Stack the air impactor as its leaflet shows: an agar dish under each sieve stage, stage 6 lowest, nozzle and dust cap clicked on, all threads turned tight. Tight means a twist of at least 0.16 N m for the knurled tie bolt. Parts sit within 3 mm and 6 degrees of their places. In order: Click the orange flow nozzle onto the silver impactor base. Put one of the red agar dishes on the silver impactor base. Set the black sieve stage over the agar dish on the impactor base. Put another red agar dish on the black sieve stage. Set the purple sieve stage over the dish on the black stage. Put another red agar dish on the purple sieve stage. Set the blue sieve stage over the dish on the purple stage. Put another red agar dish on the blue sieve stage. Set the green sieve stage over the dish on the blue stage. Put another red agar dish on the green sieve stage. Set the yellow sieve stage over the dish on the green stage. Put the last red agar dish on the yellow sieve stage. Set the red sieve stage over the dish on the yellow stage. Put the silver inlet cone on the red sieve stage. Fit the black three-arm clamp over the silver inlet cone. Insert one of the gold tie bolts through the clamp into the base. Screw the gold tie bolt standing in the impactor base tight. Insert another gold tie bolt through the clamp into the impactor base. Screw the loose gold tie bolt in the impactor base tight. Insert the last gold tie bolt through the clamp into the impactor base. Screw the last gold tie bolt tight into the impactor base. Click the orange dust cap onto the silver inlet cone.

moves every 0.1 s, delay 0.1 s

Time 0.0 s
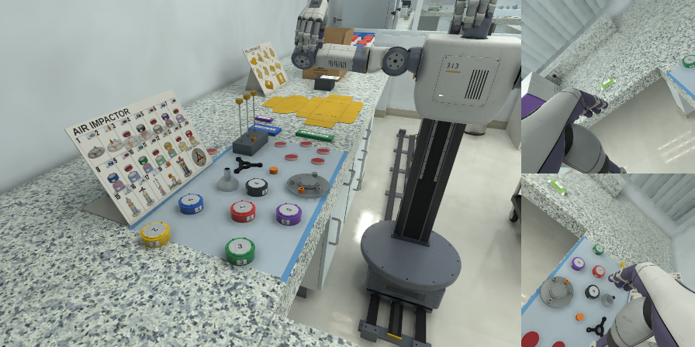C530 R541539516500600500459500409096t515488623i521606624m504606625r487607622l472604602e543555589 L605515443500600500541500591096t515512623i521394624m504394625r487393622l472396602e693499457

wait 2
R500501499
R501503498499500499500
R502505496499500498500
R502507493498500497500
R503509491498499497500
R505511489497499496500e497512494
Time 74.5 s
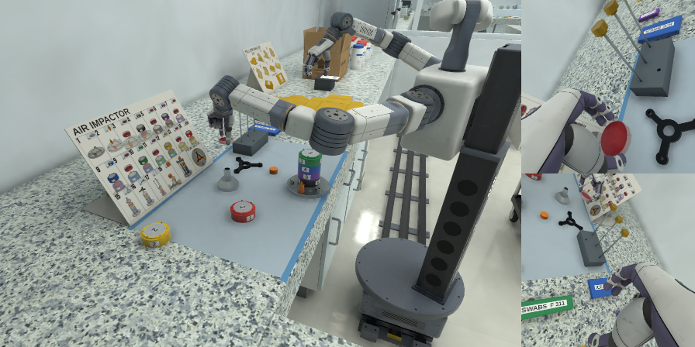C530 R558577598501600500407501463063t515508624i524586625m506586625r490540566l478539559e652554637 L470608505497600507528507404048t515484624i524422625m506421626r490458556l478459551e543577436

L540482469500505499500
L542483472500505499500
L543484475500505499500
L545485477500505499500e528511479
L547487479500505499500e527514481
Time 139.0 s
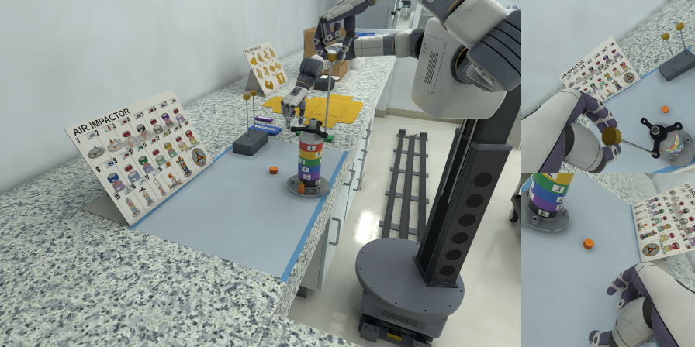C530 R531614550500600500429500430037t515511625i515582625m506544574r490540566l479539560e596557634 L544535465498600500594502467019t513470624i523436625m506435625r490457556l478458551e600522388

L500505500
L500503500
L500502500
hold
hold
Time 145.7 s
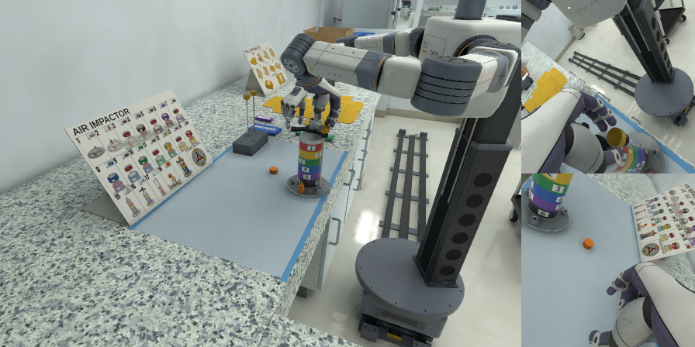C530 R531614550500600499429500430037t515511625i515582625m506544574r490540566l479539560e596556634 L543582465500600500432500427030t515476624i524431625m505431625r490458558l478459553e582539399

L501500500500448500500l500500503
L501500500500448501500r500500504l500500503e539499474
L501500500500448501500r500500502l500500503
L501500500501450501500r500500502l500500502
L501500500501452501500
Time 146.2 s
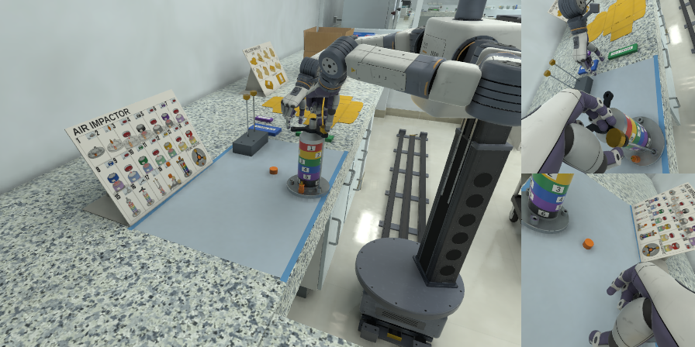C530 R531614550500600499429500430037t515511625i515582625m506544574r490540566l479539560e596557634 L543582465500600499519499402031t515476624i524430625m506430625r490459564l478460558e601538385

L501500500500454501500r500500501l501500501e519495492
L500500501500456501500r500500501
L500500501500457500500
L500500501500456500500l500501501
L500500501500454500500
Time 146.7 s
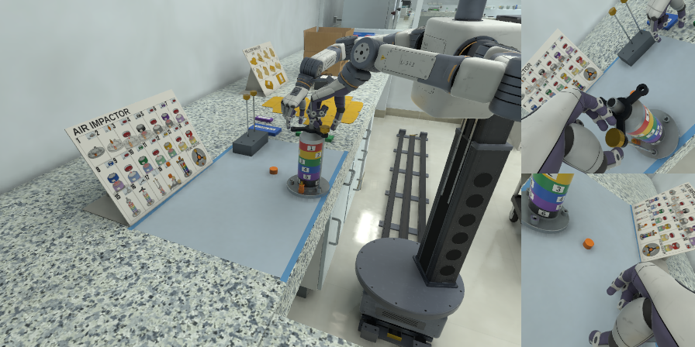C530 R531614550500600500429500430037t515511625i515582625m506544574r490540566l479539560e596557634 L544582465501600500585499447031t515476624i524430625m506430625r490460566l479460559e608536381

L500500501500452500500e470488517
L500500501500449500500
L499500501499447500500
L499500501499449500500e454486536
L500500501499463500500
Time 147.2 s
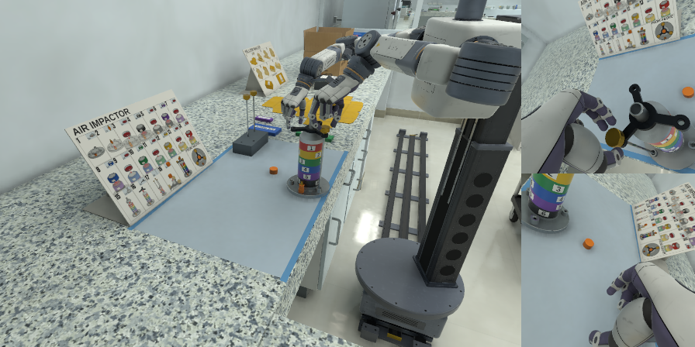C530 R531614550500600500429500430037t515511625i515582625m506544574r490540566l479539560e596557634 L544582465500600501594500533031t515476624i524430625m506430625r490460566l479461560e593532390

L500500500498483500500
L501500499499496499500
hold
Lt500498500i500502500m500502500
L500503501500501499500t500496500i500505500m500505500
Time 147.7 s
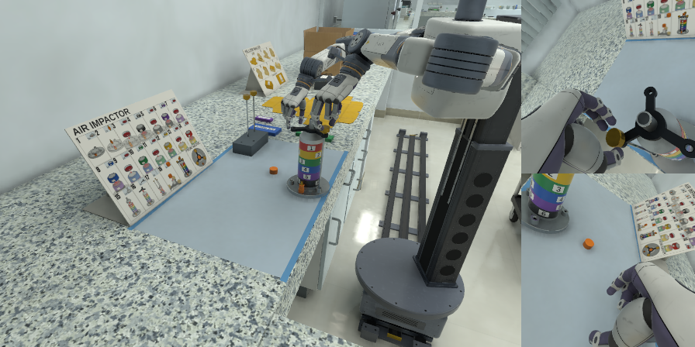C530 R531614550500600500429500430037t515511625i515582625m506544574r490540566l479539560e596557634 L544582465500600500584500555031t515476624i524430625m506430625r490460566l479461560e585529398

L501506500500503500500t500496500
L501507499500503500500t500496500i500505500m500505500
L501505499t500497500i500502500m500499500
Lt500501500m500501500
L501501501500501500500t500494499i499504499m500504499r500500499l500500499
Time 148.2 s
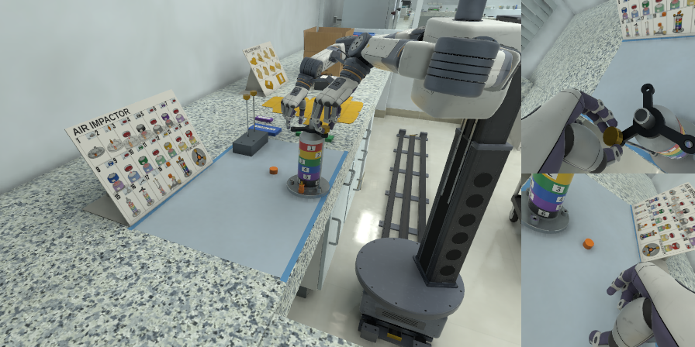C530 R531614550500600500429500430037t515511625i515582625m506544574r490540566l479539560e596557634 L544584465500600500586500552023t515472624i524435626m506434625r490460566l479461560e585530397

L500501500500516500500t501488497i499507498m500507498r500500497l501500497
L501501500500538499500t501487496m500507497
L501501500500551500500t502486496i499508498m500507497r500500497l501499497
L501501499500553500500t502485496i499509498m500508497r500500497l501500497e546511469
L501500500500551500500i499509497r500500497l500500498
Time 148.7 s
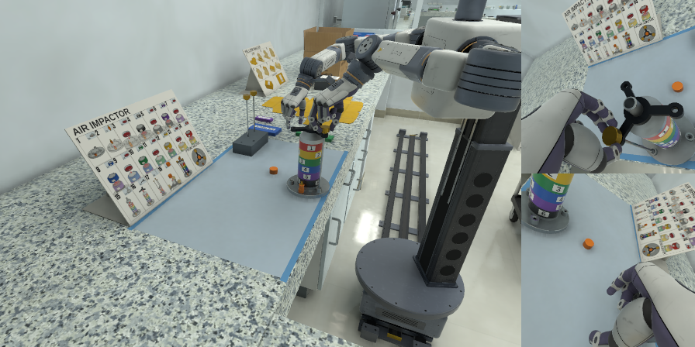C530 R531614550500600500429500430037t515511625i515582625m506544574r490540566l479539560e596557634 L544584465501600500600499500020t516470624i524435626m506435625r490460563l479461556e596533388

L500500500501548500500t500486496r500500497l500500498
L500501500501546500500i498509497r500500497l500500498
L501500500501544500500
L500500500501543500500r500499498l500499498
L500501500501543500500e493500503
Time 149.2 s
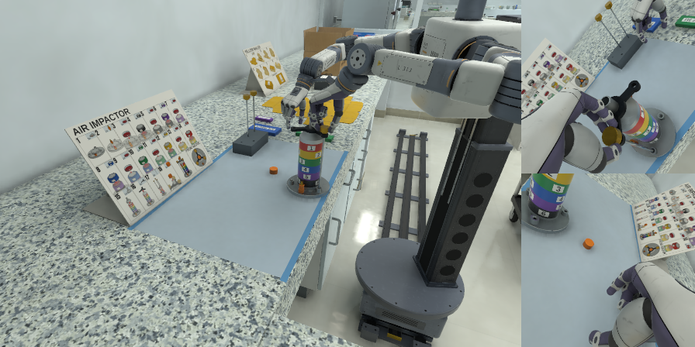C530 R531614550500600500429500430037t515511625i515582625m506544574r490540566l479539560e596557634 L544584465500600499567499425020t515470624i524436625m507435625r491460558l479461553e608537381

L500500500501545500500e484503507
L500500500500547500500t502485495r499499499l500499499
L500501500500550500500
L500501500500554500500
L500500500500556500500r500499499l500499499
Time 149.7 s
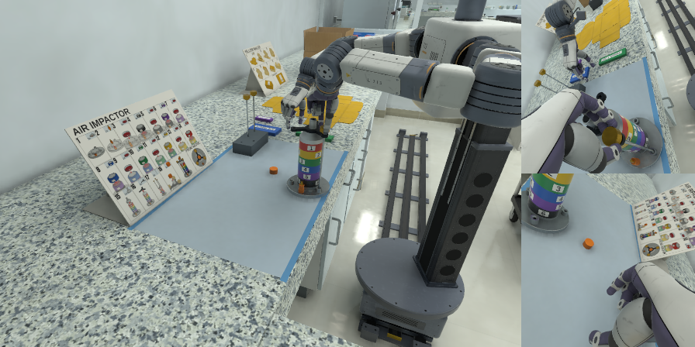C530 R531614550500600500429500430037t515511625i515582625m506544574r490540566l479539560e596557634 L543584464500600499487499401020t515470624i524436625m507435625r490458557l478459551e599539386

L500500501500556499500e458500532
L500500501500555499500e461494534
L500500501500555500500
L500500501499556501500e469496534
L500500501499550500500e476487530
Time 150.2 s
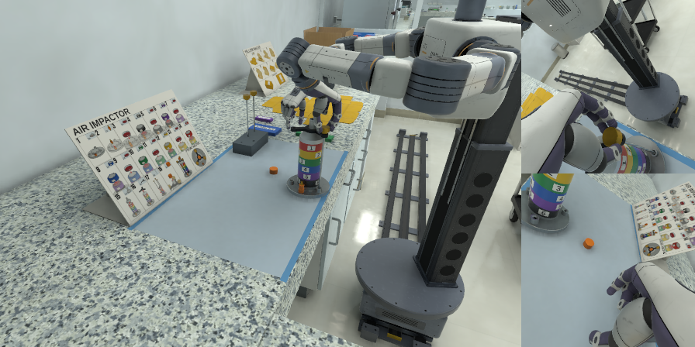C530 R531614550500600500429500430037t515511625i515582625m506544574r490540566l479539560e596557634 L543584465500600501409500458020t516471624i524436625m507436625r490458556l478458551e579539402

L500500501499531500500
L500500500499512500500
hold
hold
L500499500499497501500t500489497i499505499m500504499r500499500e501492500
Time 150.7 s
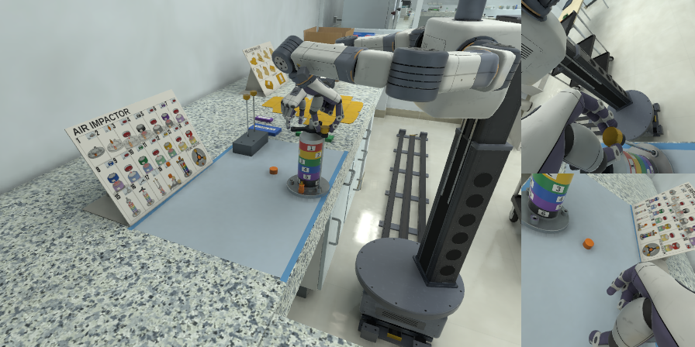C530 R531614550500600500429500430037t515511625i515582625m506544574r490540566l479539560e596557634 L543584465501600500400501495020t516471624i524436625m507436625r490458556l478458551e573536410

L500497500500495501500t500497500i500502500m500501500r500499500e503489498
L500494500500491500500t500501500i500499500m500499500r500501500e504490496
L500493500500485500500t501503500i500497500m500497500r500501500e506493493
L500495499500470500500t501504499i500496499m500497499e514497483
L501499499500455500500t500503500
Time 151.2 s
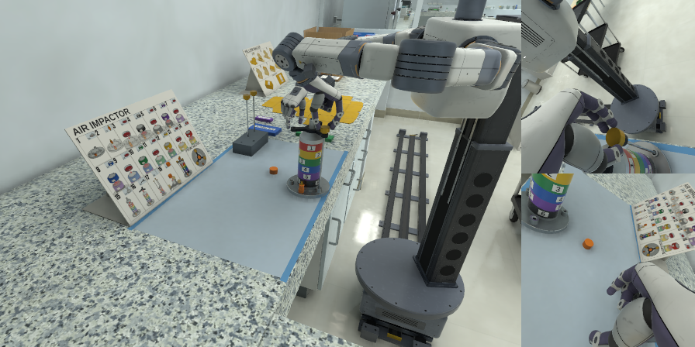C530 R531614550500600499429500430037t515511625i515582625m506544574r490540566l479539560e596557634 L543582465500600500403500477025t516474624i524434625m507433625r490458556l478458551e575532409

L500500499500446501500i500498500m500497500r500501502l500501501
L501500499500445501500i500498501r500501506l501502505
L501499499501445500500t499500500r500501505l500502504
L501499500501445500500l501501506e542499469
L500500500500445501500r500500502
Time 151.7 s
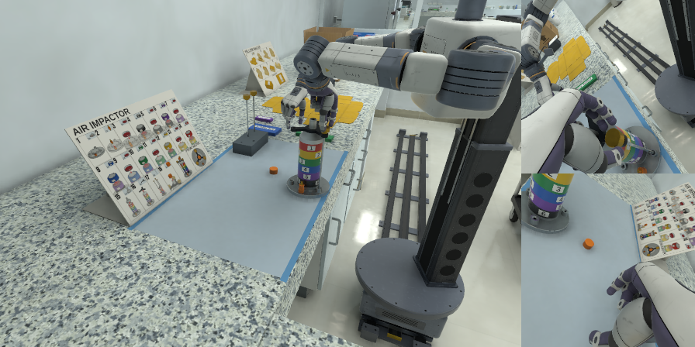C530 R531614550500600500429500430037t515511625i515582625m506544574r490540566l479539560e596557634 L544582465501600499463500407031t516476624i524430626m507430625r490459561l478460555e590534392

L500500500500445501500r500500502l501501504
L501500500501449501500r500500502l500500502
L501499500501453501500t500501500r500500502l500500501
L500499501500456501500r500500502
L500500501500457501500r500500502e509494497
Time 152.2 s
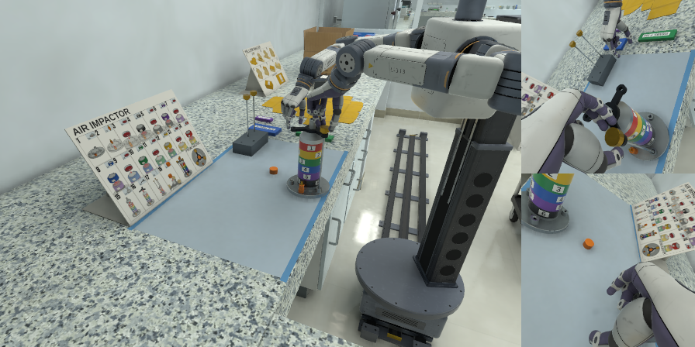C530 R531614550500600500429500430037t515511625i515582625m506544574r490540566l479539560e596557634 L544582464500600500552499415032t515476624i524430626m507430625r490459564l479461559e607534382

L500500501500457501500
L500500501500456500500
L500500501500455500500e482486510
L500500501500452500500
L499499501500448500500
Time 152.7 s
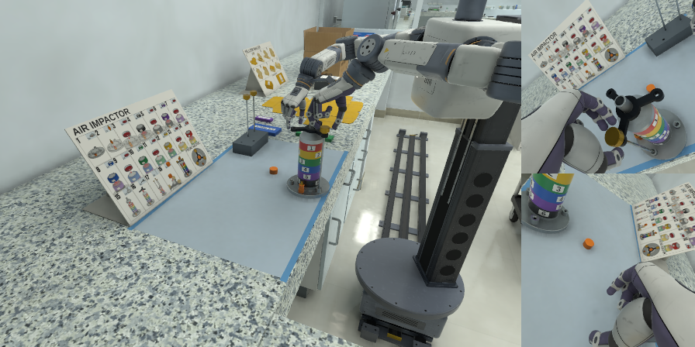C530 R531614550500600500429500430037t515511625i515582625m506544574r490540566l479539560e596557634 L544582465500600500597500477032t515477624i524430626m507430625r490459566l479461559e606530383

L499500501499446500500e454477534
L499500501499445500500
L500500500499444500500e455482544
L500501501499445499500e462478546
L500500501499457499500e475474539
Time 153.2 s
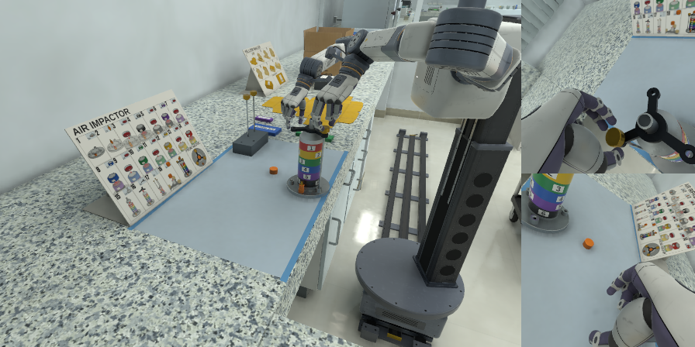C530 R531614550500600500429500430037t515511625i515582625m506544574r490540566l479539560e596557634 L544582465499600501573500568032t515477624i524430626m507430625r490459566l479461559e585520400

L500499500499478499500
L501500499499493499500
L501501499
hold
L500502501500501499500t500491500i500506499m500505500
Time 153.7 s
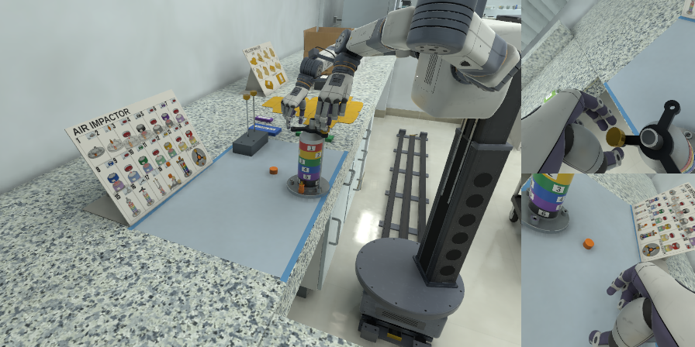C530 R531614550500600500429500430037t515511625i515582625m506544574r490540566l479539560e596557634 L544582465500600500550500587032t515477624i524430626m507430625r490459566l479461559e579514410

L500505501500503499500
L500506500500504500500t500497500i500506500m500505500
L500505499i499500500m500501500
Lt500494498i499503499m500503498r500500499l500500499
Lt501486496i499506498m499506498r500500497l500500497
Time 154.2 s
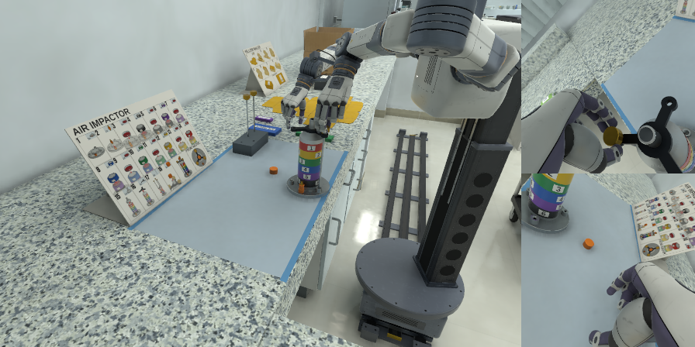C530 R531614550500600500429500430037t515511625i515582625m506544574r490540566l479539560e596557634 L544584465500600500553500585024t515473624i524434626m507434625r490459566l479461559e579515410

L500501501500511500500t501482495i499508498m499507497l501500497
L500500500500533500500r500500497e519502478
L501500499500548500500i499508498m500508498r500500497l501499498
L501500499500553500500l500500498
L500500499501554500500r500500497l500500498e546518457
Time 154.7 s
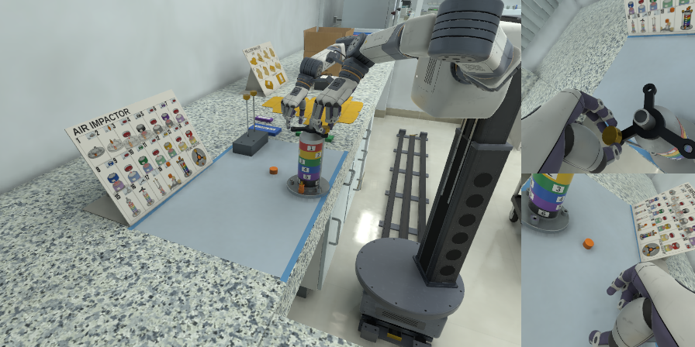C530 R532614550500600499429500430037t515511625i515582625m506544574r490540566l479539560e596557634 L544584465500600500587500549021t515470624i524434625m506434625r490459561l479460555e585516401

L500501499501554500500l500500498
L501501500501551500500m500507497r500499497l500499498
L500501500501547500500
L500501500501545500500
L500500500501543500500r499499498l500499499
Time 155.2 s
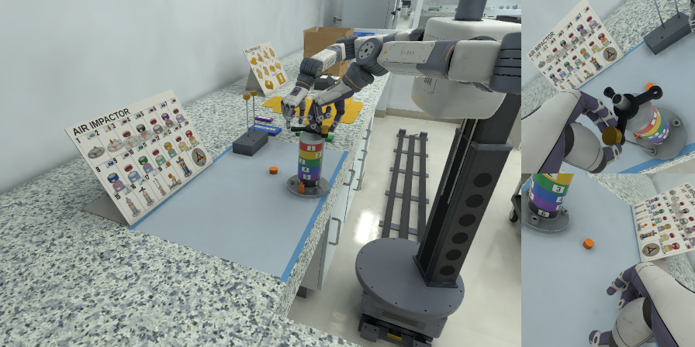C530 R531614550500600500429500430037t515511625i515582625m506544574r490540566l479539560e596557634 L544584465501600500592499461021t515470624i524435625m506434625r491459558l479459552e606527384

L500500500501541500500e506504497
L500501500500541500500
L500501500500542500500
L500501500500543500500
L500501500500547500500
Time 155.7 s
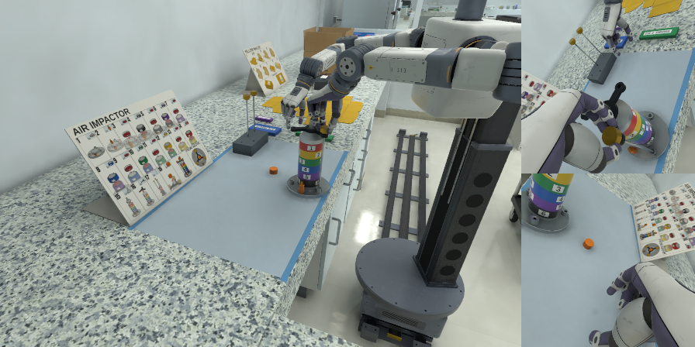C530 R531614550500600500429500430037t515511625i515582625m506544574r490540566l479539560e596557634 L544584464500600500539499408021t515470624i524435625m506434625r490458556l478458552e607530382

L500501500500551500500
L500501501500555500500
L500501501500556499500e459499528
L500500501500555499500
L500500501500555499500e461498534
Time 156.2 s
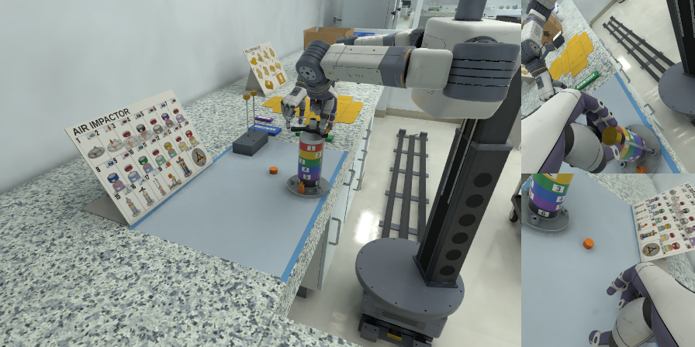C530 R531614550500600500429500430037t515511625i515582625m506544574r490540566l479539560e596557634 L543584464500600500449500414021t515470624i524435625m506434625r490458556l478458552e591531392

L500501501499555500500
L501501501499555500500e469494535
L501500501499556500500
L501500501499555500500e480483532
L501500501499540500500e488480524
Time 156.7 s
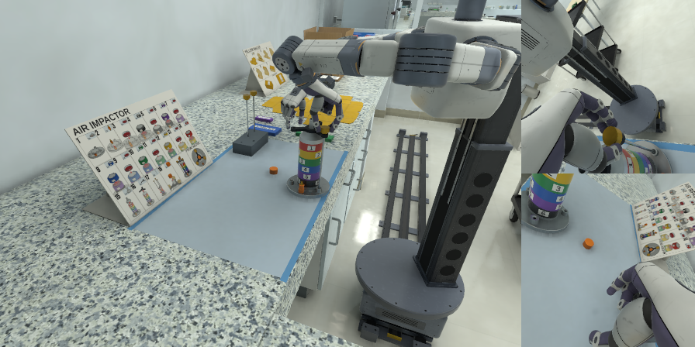C530 R531614550500600500429500430037t515511625i515582625m506544574r490540566l479539560e596557634 L543585465500600501400500496021t516471624i524435625m506435625r490458556l478458552e575530409

L501500500498517500500
hold
hold
L501499500499498501500t499489497i499505499m500504499r500499500
L501497500499496501500t500498500i500501500m500501500r500499500
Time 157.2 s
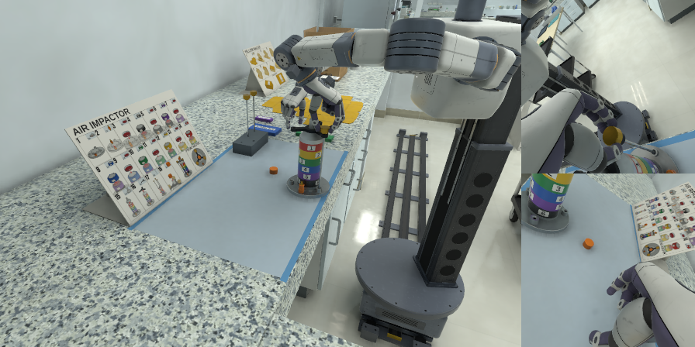C530 R531614550500600500429500430037t515511625i515582625m506544574r490540566l479539560e596557634 L543584465501600501402501521021t516471624i524435625m506435625r490458556l478458552e572525415

L501495500499491500500t500502500i500499500m500499500r500501500
L501493499499485500500t500503500i500496500m500497500r500501500
L500495499500470501500t500503500m500496500e511497485
L500498499500455501500t500502500e517501476
L500500498500448500500r500501502l500501501
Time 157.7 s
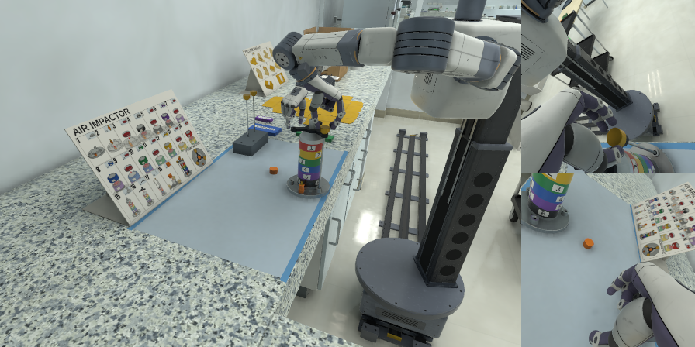C530 R531614550500600499429500430037t515511625i515582625m506544574r490540566l479539560e596557634 L543582465500600500401500487029t516475624i524431625m506432625r490459557l478458552e574524412

L500500498500447500500t499501500m500499500r500501504e528504467
L500500499500446500500t499501500i500499500l500502505e533499467
L501500500500446501500r500500506l500500504
L501500500500447501500l501501503
L501500499500446501500r500500504l501500502e541500471
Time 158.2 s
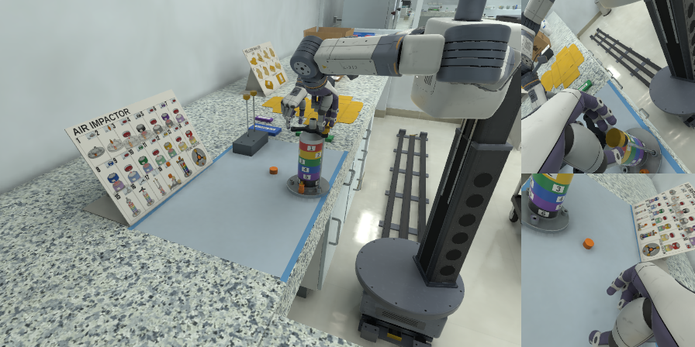C530 R531614550500600499429500430037t515511625i515582625m506544574r490540566l479539560e596557634 L543582465500600499454500411031t515476624i524430625m506430625r490460563l478460556e588525395

L501500499500446501500
L501500500501449501500m500499500r500500502l500500502
L501500501501453501500e529498486
L500499501501458501500
L500499501500461501500l500500501
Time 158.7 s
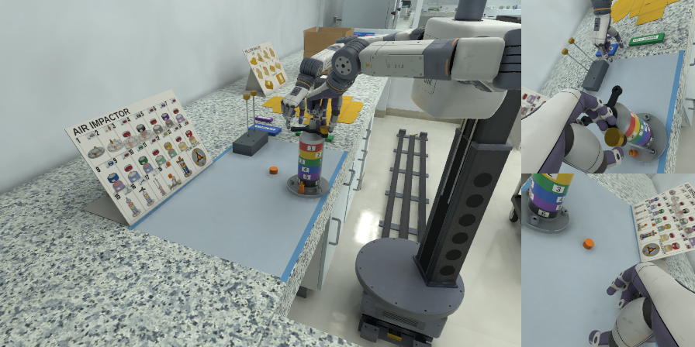C530 R531614550500600500429500430037t515511625i515582625m506544574r490540566l479539560e596557634 L544582465500600500542500409032t515476624i524430625m506430625r490460566l478461559e606525384

L501500501500461500500e507501497
L501500500500461500500e500509498
L500500500500459500500e491511501
L499500500500457500500
L499500501500454500500
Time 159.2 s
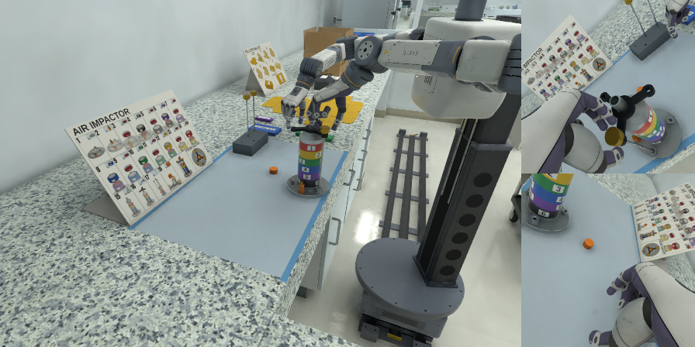C530 R531614550500600500429500430037t515511625i515582625m506544574r490540566l479539560e596557634 L544582465501600500592499460032t515476624i524430625m506429625r490460566l478461559e609527382

L499500502499450501500
L499500502499447500500e456475534
L499500501499446500500
L499500500499451500500
L500500500499470500500e476488526
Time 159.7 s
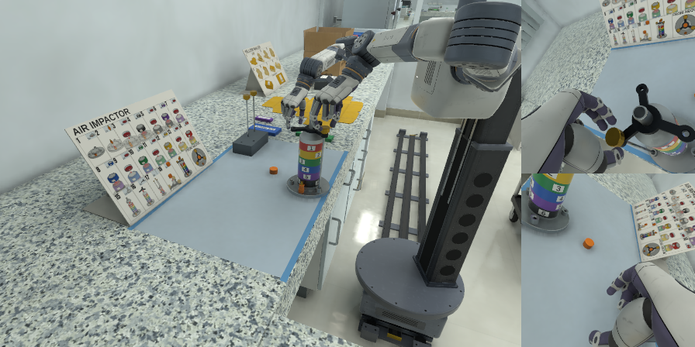C530 R531614550500600500429500430037t515511625i515582625m506544574r490540566l479539560e596557634 L544582465500600501588500548032t515476624i524430625m506429625r490460566l478461559e591518396

hold
L501499499499498499500
hold
hold
L500504501500502500500t500495500i500505500m500504500
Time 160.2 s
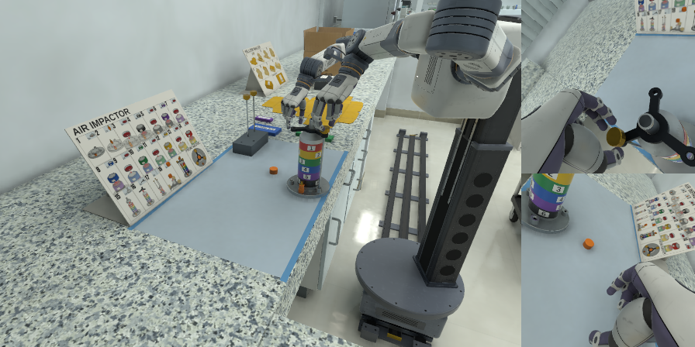C530 R531614550500600500429500430037t515511625i515582625m506544574r490540566l479539560e596557634 L544582465500600500578500563032t515476624i524430625m506429625r490460566l478461559e585515403

L500507500500504500500
L500507499t500495500i500506500m500504500
L500504499t500496500i500506500m500505500
Lt500501500i499500500
L500501501500504500500t500499499i499502499m501500500
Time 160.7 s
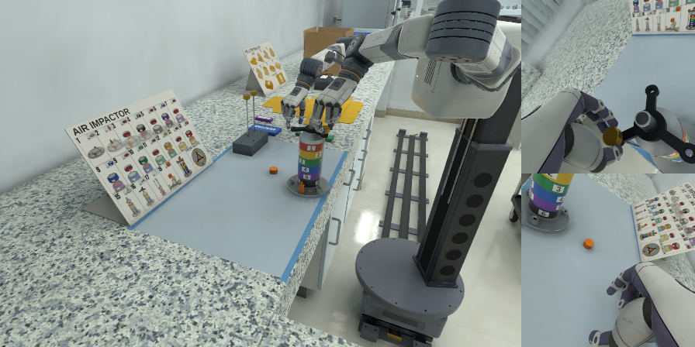C530 R531614550500600500429500430037t515511625i515582625m506544574r490540566l479539560e596557634 L544584465500600500580500560022t515472625i525435626m506435625r490460566l478461559e585516402

L501501500500523499500t500492498i499505499m500502499r500500499
L501501500500543499500t501485496i499509498m500505498r500500497l501500497
L501500499501552500500t501484496i499510498m499508497e545519460
L501500499501553501500t501483495i498510497m500509496r500500497
L501500499500549501500r500500497l501499498
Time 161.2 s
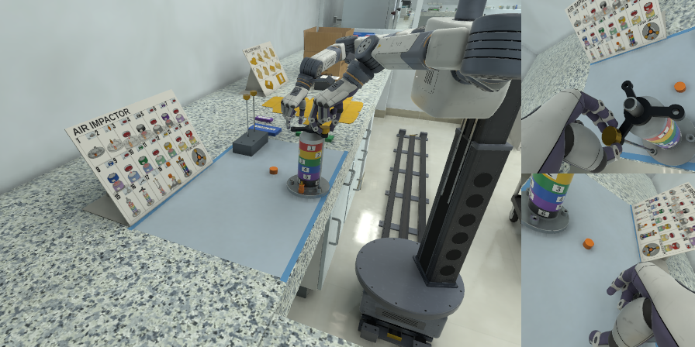C530 R532614550500600500429500430037t515511625i515582625m506544574r490540566l479539560e596557634 L544585465501600500600499504020t516470624i524436626m506434625r490460563l479461557e596522391

L500500500500546500500l501499498
L500500500501543500500r500500497l500500498
L500500499501542500500r500500497l500500498e513507493
L500500499501540500500
L499500500500540500500r500499497l500499498
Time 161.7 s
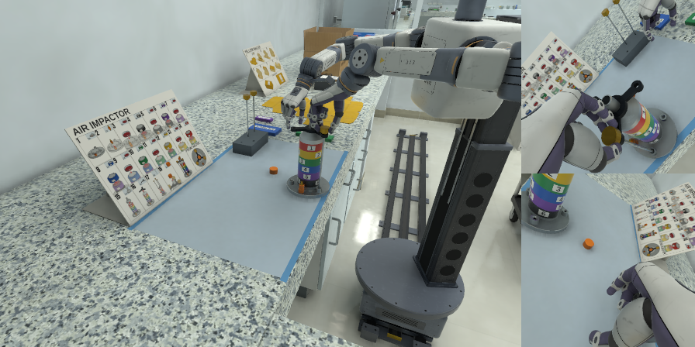C530 R531614550500600500429500430037t515511625i515582625m506544574r490540566l479539560e596557634 L544585465500600499572499431020t515470624i524436626m506435625r490460559l479460554e609529381

L499500500500542500500e488512503
L499500500501543500500e481519506
L499500500501548500500i499510497r500499499l500499499
L499500500500553500500
L499500501500556500500
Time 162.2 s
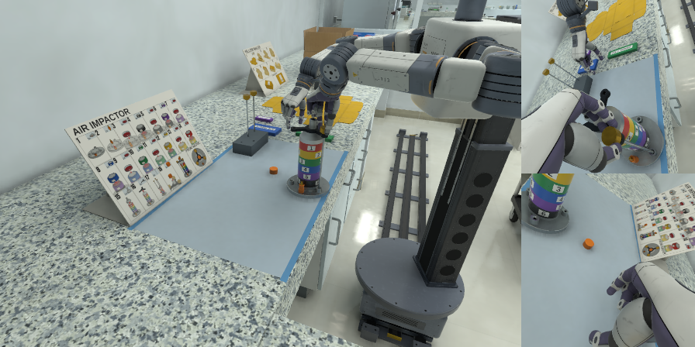C530 R531614550500600500429500430037t515511625i515582625m506544574r490540566l479539560e596557634 L544585464500600500500500400020t516470624i524436626m506435625r490459557l478458552e602535384

L499500501500557500500r499499499
L500500501500556500500e460498532
L500500501499556500500e462492535
L500500501498556500500
L500500502498556500500e470492535
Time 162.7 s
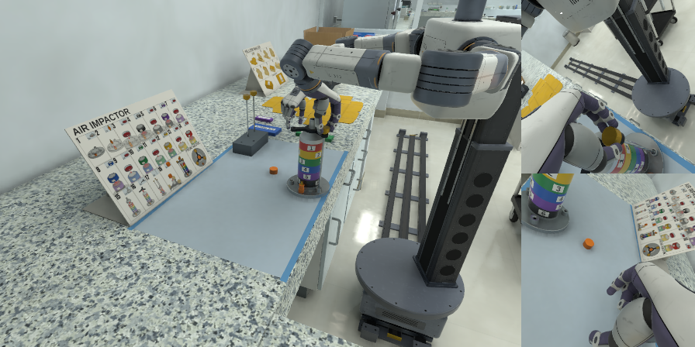C530 R531614550500600500429500430037t515511625i515582625m506544574r490540566l479539560e596557634 L543585465499600501415500447020t516470624i524436626m506435625r490458556l478458551e582535399

L500500502499556500500e475485534
L500499502499554500500e481471533
L500499501498536500500e490475522
L500499501498515500500
hold
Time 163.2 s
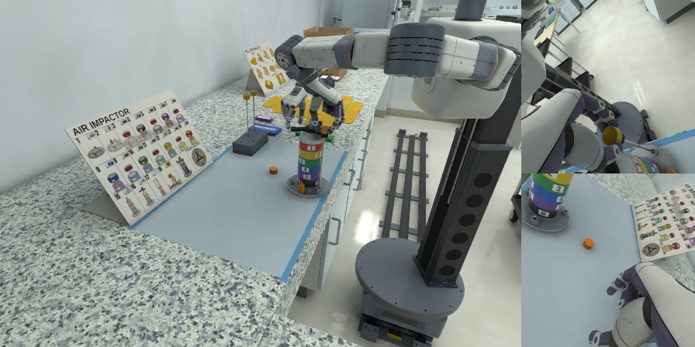C530 R531614550500600500429500430037t515511625i515582625m506544574r490540566l479539560e596557634 L543585465500600501403500525020t517470624i525436626m507435624r490458556l478458551e572526415

L500500500499501500500t498483495m499507498r500499500
hold
L501499501t499486496i498508498m500506498
L501498501499498500500t500495499i499503499m500502499e501494501
L501497501500496500500t500501500i500499500m501499500r500501500e502490501
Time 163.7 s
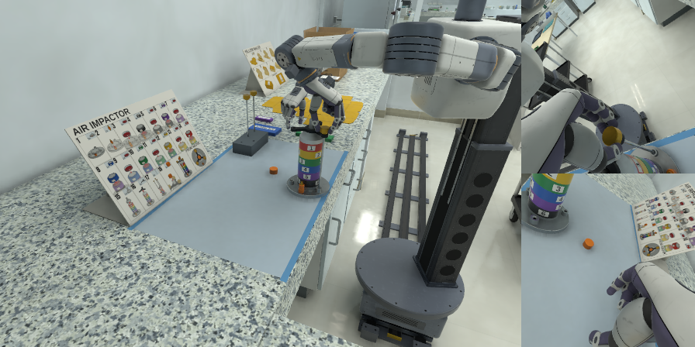C530 R531614550500600500429500430037t515511625i515582625m506544574r490540566l479539560e596557634 L543585465500600500403500526020t516471624i524436626m506436625r490457556l478458551e571526416

L501494501500492501500t500503500i500497500m500497500e503488500
L500493500499486501500t500504500i500495500m500495500e505491496
L500495499499472500500m500496500e509496488
L500499498500457500500i500496500m500499500r500500501l500500501
L499500498500450500500t499501500i500498500m500499500r500501502l501502503
